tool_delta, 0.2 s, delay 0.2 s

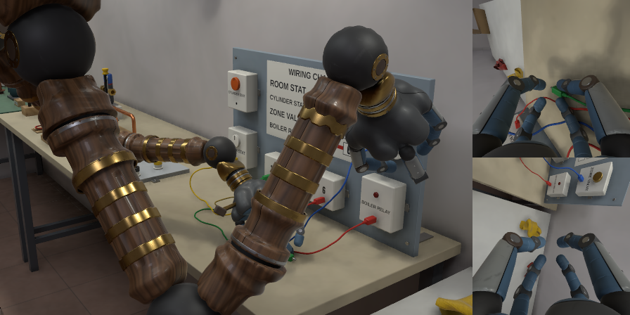R 279 286 894, 45 66 60, 85 -53 -6, 38, tips 0 -29 179, 29 0 179, 0 28 179, -29 0 179. L 111 601 1192, 55 66 -51, -82 53 -20, 37, tips 0 28 179, 28 0 179, 0 -29 179, -28 -1 179. Base. Camera 632, 0 30 95, 100 1 0

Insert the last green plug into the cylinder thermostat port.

R500500500500500500499t500500500i500500500m500500500r500500500 L499500500502500500490t500494500i495500500m500505500r504501500 B500500500
